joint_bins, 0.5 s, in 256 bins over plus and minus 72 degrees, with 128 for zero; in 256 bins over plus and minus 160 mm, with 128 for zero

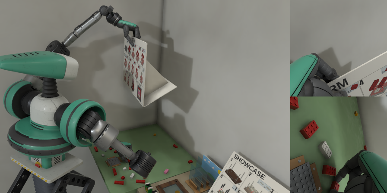R joints 36 47 -75 128 -4 -103 62, 359 -188 14, 0 -49 -87, 100 -2 1, 6, tips 14 32 124, 16 61 125, 7 44 65, -10 43 57, -22 41 52. L joints 140 -1 -80 40 127 -75 16, 453 -162 674, -10 -39 -92, -69 69 -22, 0, tips 15 -35 124, 21 -48 125, 5 -46 123, -12 -45 121, -28 -49 109. Torso joints 267. Base. Camera -543 -844 878, 79 48 -38, 53 -85 3

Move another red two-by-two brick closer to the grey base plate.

128 128 128 128 128 128 128 36 128 125 129 128 131 128 128 128 128 128 128 128 128 128 128 128 128 128 128 128 128 128 0 128 128 128 128 128 128 128 128 128 128 128 128 128 128 128 128 128 128 128
